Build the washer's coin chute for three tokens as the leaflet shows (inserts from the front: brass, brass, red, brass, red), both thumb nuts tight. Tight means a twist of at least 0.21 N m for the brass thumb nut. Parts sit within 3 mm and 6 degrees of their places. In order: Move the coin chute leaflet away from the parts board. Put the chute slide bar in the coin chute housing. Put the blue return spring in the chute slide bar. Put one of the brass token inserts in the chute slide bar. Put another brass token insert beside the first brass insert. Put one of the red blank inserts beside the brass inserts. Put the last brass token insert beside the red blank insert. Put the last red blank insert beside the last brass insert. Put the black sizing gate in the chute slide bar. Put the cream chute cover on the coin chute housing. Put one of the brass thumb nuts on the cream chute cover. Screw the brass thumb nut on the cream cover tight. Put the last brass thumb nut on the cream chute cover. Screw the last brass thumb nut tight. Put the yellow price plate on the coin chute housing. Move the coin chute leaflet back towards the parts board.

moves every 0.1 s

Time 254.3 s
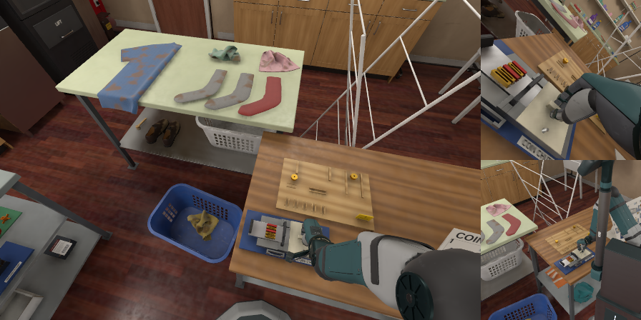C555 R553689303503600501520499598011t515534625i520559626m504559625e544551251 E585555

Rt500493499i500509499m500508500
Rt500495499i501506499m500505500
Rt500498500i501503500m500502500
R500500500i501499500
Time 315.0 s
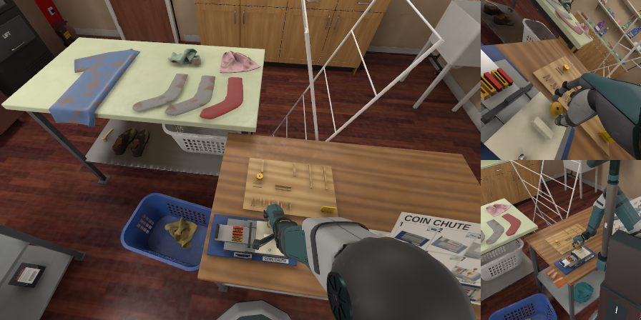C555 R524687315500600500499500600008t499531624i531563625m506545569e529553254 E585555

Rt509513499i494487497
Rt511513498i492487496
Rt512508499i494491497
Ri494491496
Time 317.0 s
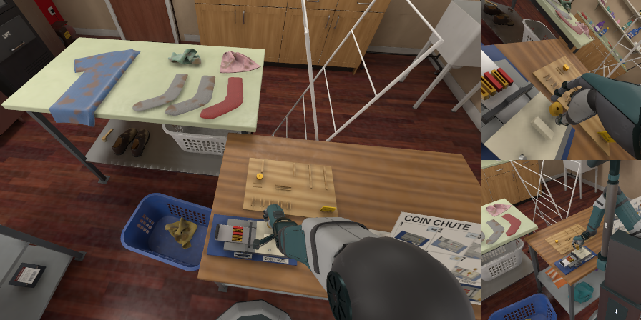C555 R524688315500600500499500600006t499533625i531561625m506545569e529553254 E585555

Rt511514498i492486496
Rt513509499i494490497
hold
Rt512509498i494491496
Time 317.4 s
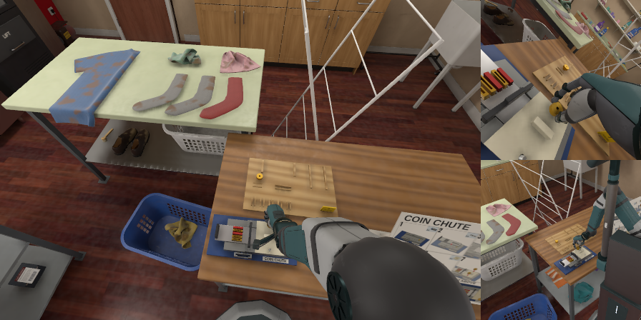C555 R524688315500600500499500600004t503533625i528559625m506545569e529553254 E585555

Rt513510497
Rt514511496i493490495
Rt514512496i493489495
Rt514514495i494489495
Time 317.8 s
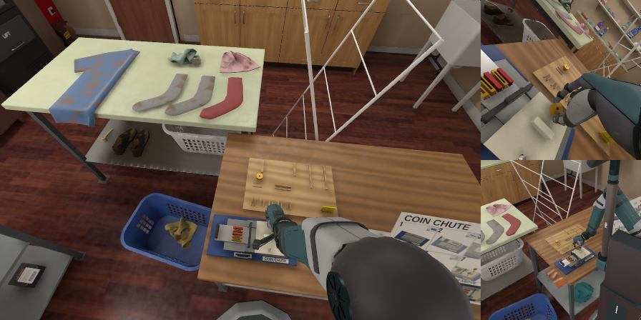C555 R524688315500600500499500600009t507529624i522563625m506545569e529553254 E585555

Ri495487495
Rt511516495i498487496
Rt506501500i497501500
Rt504498500i498504500
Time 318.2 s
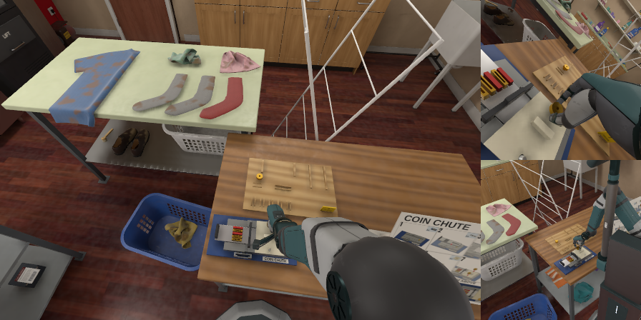C555 R524688315500600500499500600013t514527625i516565625m506545569e529553254 E585555

Rt503497500i499504500
Rt497498499i503503499
Rt490501500i510500500
Rt485505500i515495500
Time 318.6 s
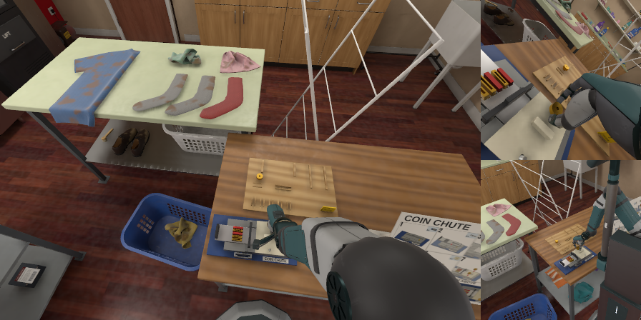C555 R524688315500600500499500600017t512525624i519569625m506545569e529553254 E585555

Rt485508500i514493500
Rt493509499i507491499
Rt503512499i498489498
Rt510514498i493486496
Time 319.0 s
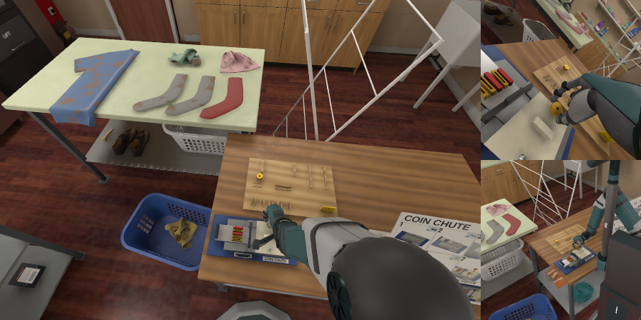C555 R524688315500600500499500600004t500534624i531559624m506545569e529553254 E585555

Rt513510499i493489497
Ri494491497
R500500500t513509499i493491497
Rt513510498i493491496
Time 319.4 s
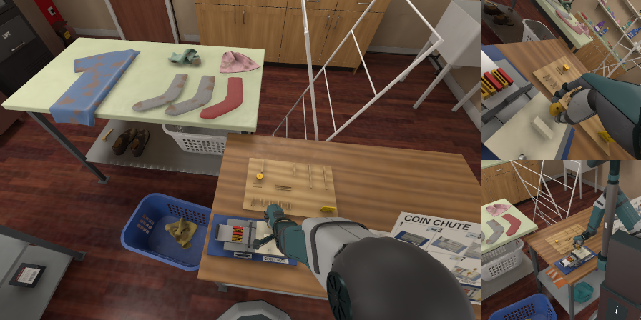C555 R524687315500600500499500600005t503533625i528559625m506545569e529553254 E585555

Rt513511497i493490496
Rt514512496i494490495
Rt513513495i494489495
Rt513514495i495488495
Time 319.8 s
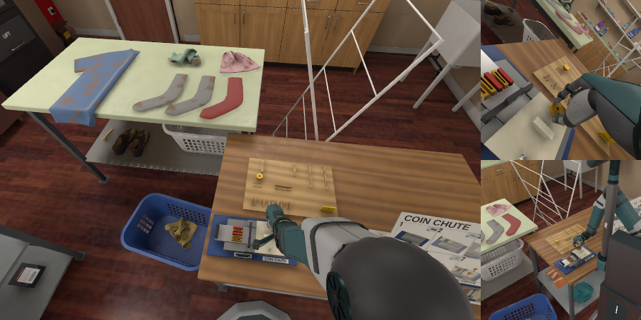C555 R524688315500600500499500600009t507530624i522563625m506545569e529553254 E585555

hold
Rt508500500i497501500
Rt507498500i498503500
Rt507496500i498505500
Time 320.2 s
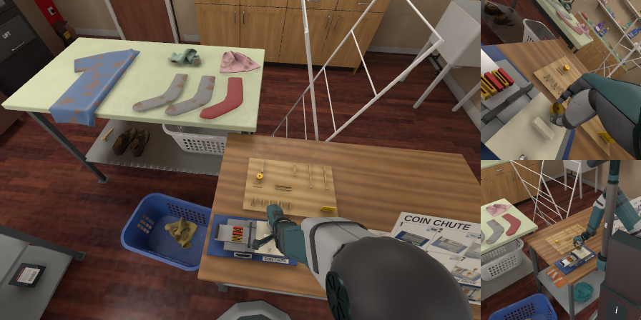C555 R524688315500600500498500600014t513526624i516566625m506545569e529553254 E585555

Rt502498500i500504500
Rt493500500i507501500
Rt486504500i513497500
Rt484507500i515493500
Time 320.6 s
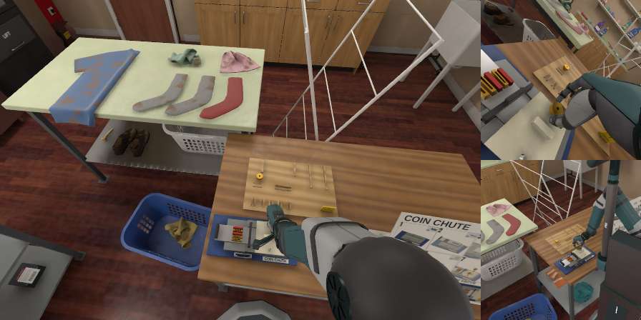C555 R524688315500600500499500600016t509526624i522568625m506545569e529553254 E585555

Rt490508500i510492500
Rt499510500i501490499
Rt507513499i494487497
Rt511514498i492486496
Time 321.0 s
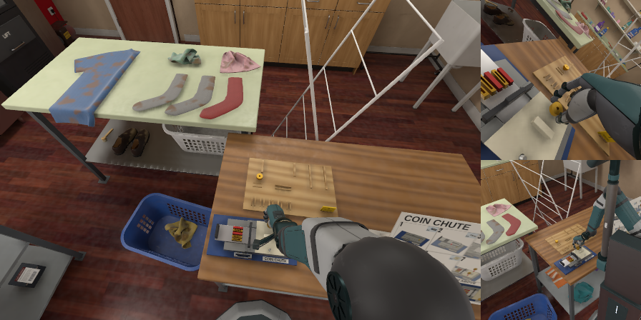C555 R524688315500600500499500600003t501534625i530559625m506545569e529553254 E585555

Rt513510499i494490497
Ri494490496
Rt513510498i493491496
Rt514511497i493490495
Rt514511496i493490495
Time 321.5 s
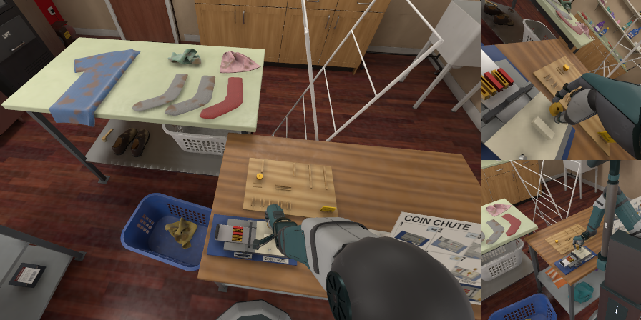C555 R524688315500600500499500600006t503532625i525561625m506545569e529553254 E585555

Rt515512496i494489495
Rt515513496i494489496
Rt515514496
Ri497488496
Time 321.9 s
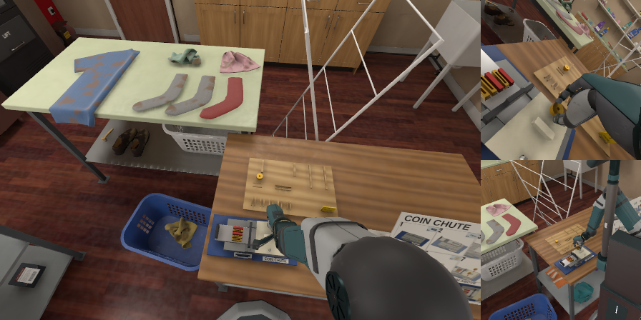C555 R524688315500600500498500600009t506530624i518563625m506545569e529553254 E585555

Rt511498500i497503500
Rt510495500i497506500
Rt507496500
Rt497498500i504503500
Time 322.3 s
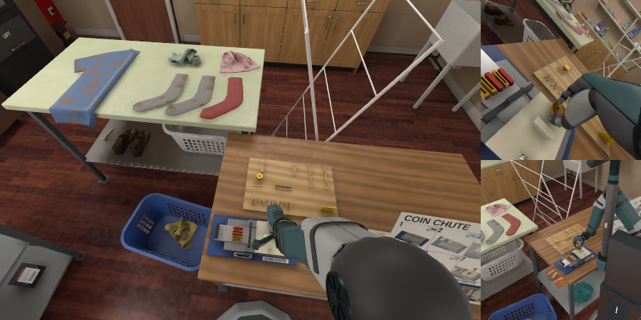C555 R524688315500600500499500600016t516525624i515568625m506545569e529553254 E585555

Rt488502500i511499500
Rt484506500i515495500
Rt487508500i513493500
Rt495509500i505491499
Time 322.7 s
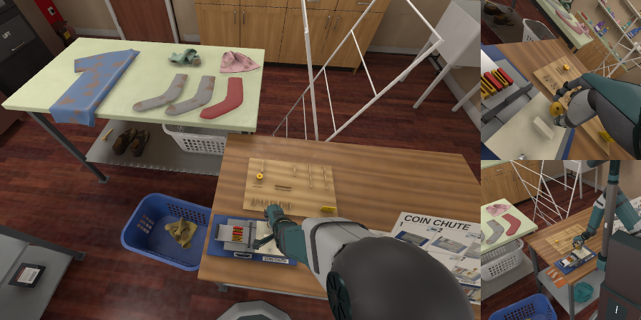C555 R524688315500600500499500600011t501529624i530565625m506545569e529553254 E585555

Rt505512499i497488497
Rt511514498i492486496
Rt513509499i494490497
Ri494491497
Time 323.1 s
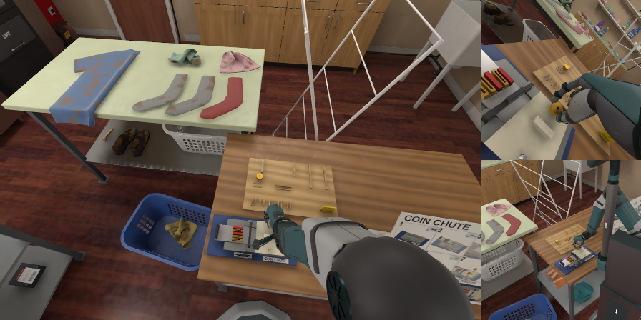C555 R524688315500600500499500600002t501535624i529558625m506545569e529553254 E585555

Rt513508498i494491496
Rt514509498i493491496
Rt515510497
Rt517511497i493491496
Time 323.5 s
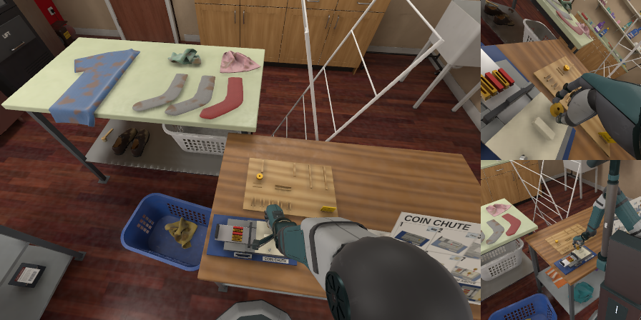C555 R524688315500600500498500600004t501533623i525560625m506545569e529553254 E585555

R502499500500501500500t518511497i494491496
Rt518512497i494490496
Rt519513497
R504499499t515498501i495503500
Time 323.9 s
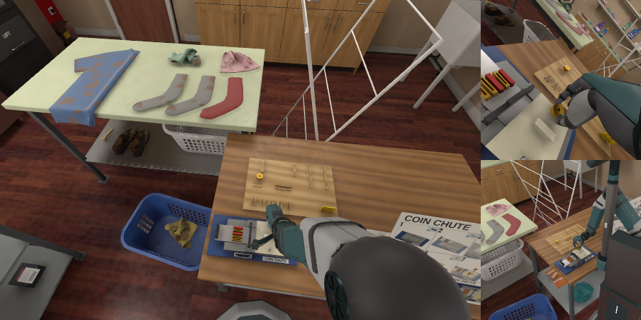C555 R523688315500600500498500600008t502530623i518562625m506545569e528553254 E585555

Rt515496501i497506500
Rt512495501i498507500
Rt503497500i502504500
Rt492500500i509501500
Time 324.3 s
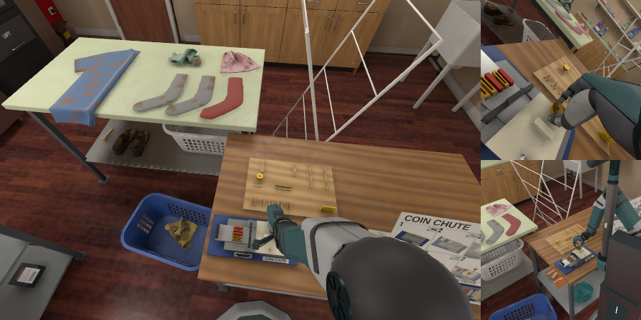C555 R524688315500600500499500600017t516525624i515569625m506545569e529553254 E585555

Rt485504500i514496500
Rt484508500i514492500
Rt491509500i508492500
Rt502511499i500490498
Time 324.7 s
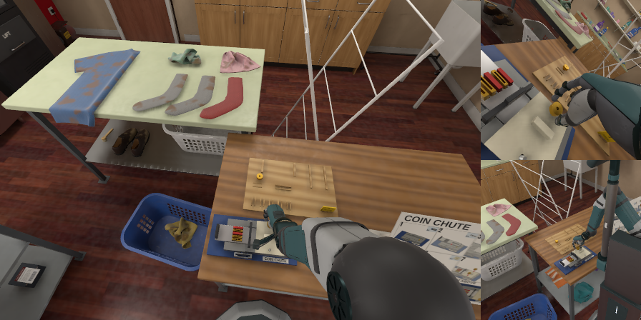C555 R524688315500600500499500600008t499531624i531563625m506545569e529553254 E585555

Rt509513499i493487497
Rt511513498i492487496
Rt512508499i494491497
hold
Rt513508498i494491496
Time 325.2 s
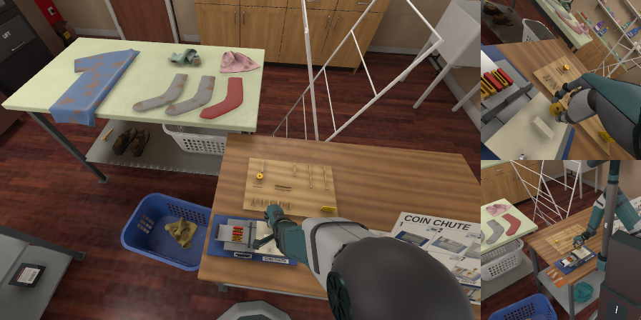C555 R524688315500600500499500600002t502535624i527559625m506545569e529553254 E585555

Rt514509498i494491496
Rt515509497i493491496
Rt517510497i494491496
Rt518511497i494490496
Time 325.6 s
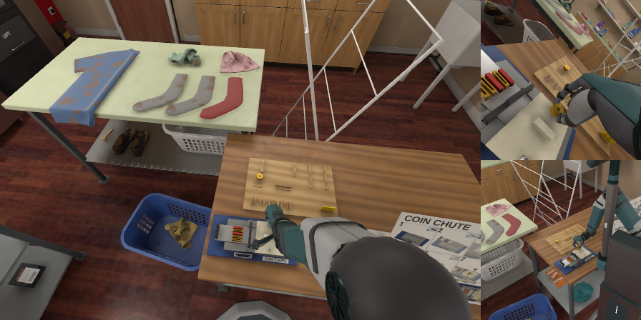C555 R524688315500600500498500600005t501533623i522561625m506545569e529553254 E585555

Rt519512497
Ri497489496
Rt516508499i498493498
Rt516500501i497502500
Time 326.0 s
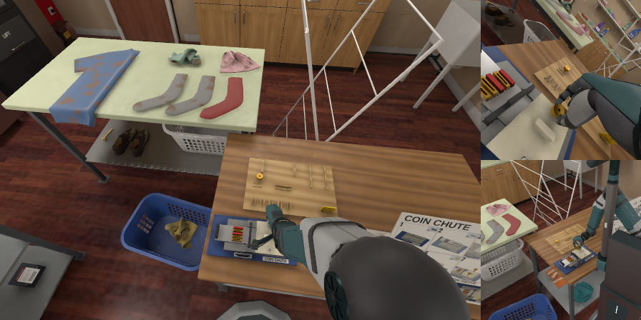C555 R523688315500600500498500600007t501531622i518561625m506545569e528553254 E585555

Rt516494501i496508500
Rt515495501
Rt505497500
Rt500498500i500502500
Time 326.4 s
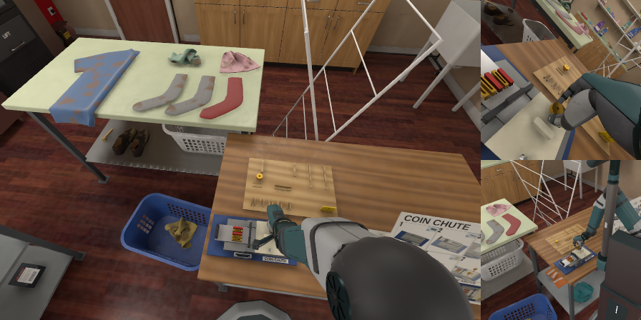C555 R524688315500600500499500600017t517525624i515569625m507545569e529553254 E585555

Ri501501500
Rt500501500i500499500
Rt500500501i500500501m500500502
Rt499500501m500499504
hold
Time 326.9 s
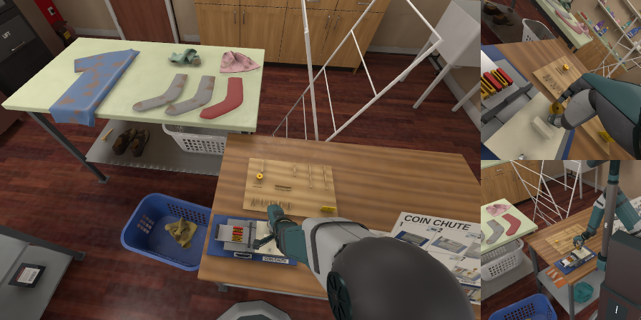C555 R524688315500600500499500600018t516524625i515570626m507544571e529553254 E585555

Rt499498500i500501500m500499503
R500501500
hold
Ri500501500
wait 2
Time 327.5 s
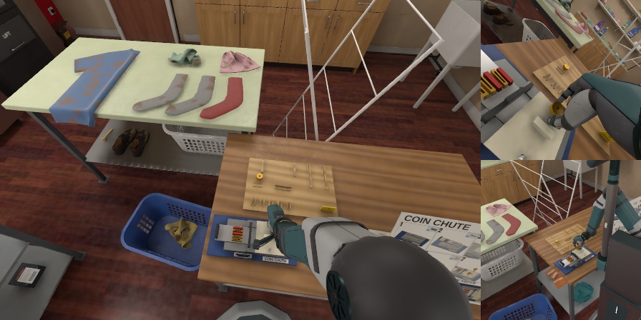C555 R524688315500600500499500600020t515522625i515571626m507543574e529553254 E585555

hold
R500501500
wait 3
R500501499
hold
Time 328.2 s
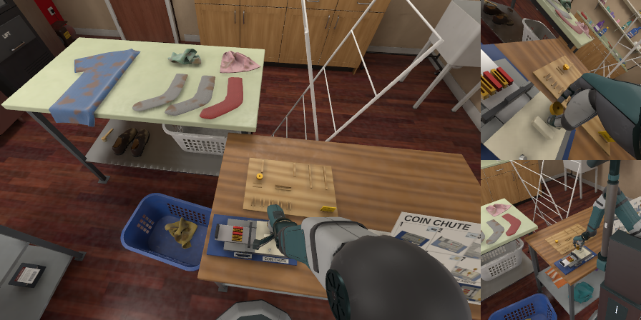C555 R524688315500600500499500600020t515522625i515572626m507543574e529553255 E585555

hold
R500500500
hold
R500501500
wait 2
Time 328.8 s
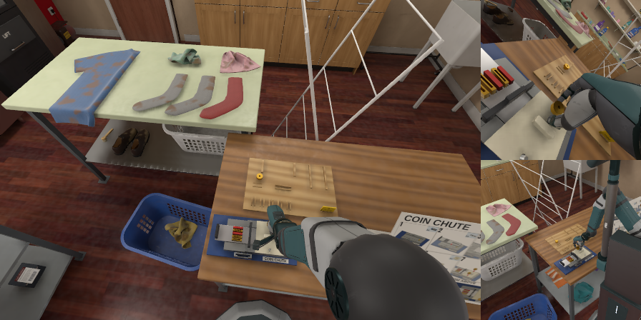C555 R524689315500600500499500600020t515522625i515572626m507543574e529554255 E585555

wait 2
R500499500
R500498500
R500497500
hold
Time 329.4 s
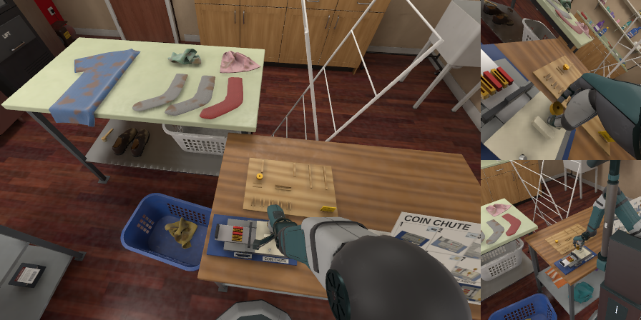C555 R524688315500600500499500600020t515522625i515572626m507543574e529553254 E585555

R500498500
hold
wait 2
Rt500506500i500494500
hold
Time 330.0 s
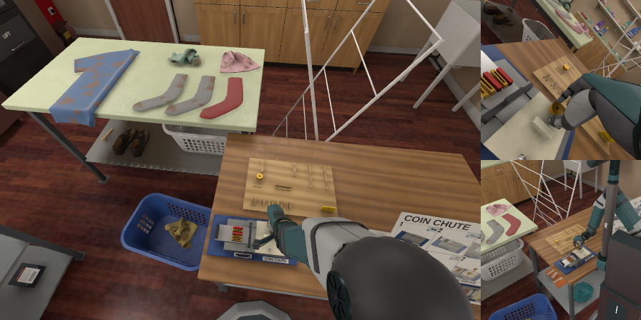C555 R524688315500600500499500600019t515523625i515571626m507543574e529553254 E585555

Rt500506500i500494500
Rt500505500i500493500
Rt500500499i500494500
Rt500504499i500496499
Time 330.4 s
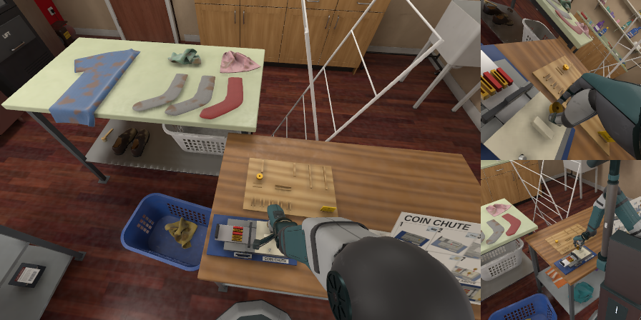C555 R524688315500600500499500600012t515527625i515565626m507543574e529553254 E585555

Rt501509498i502491497m500500498
R500500499t501514496i502487495m500500497
Rt501514496m500500497
Rt501515496i502486496m500500497
Rm500500497
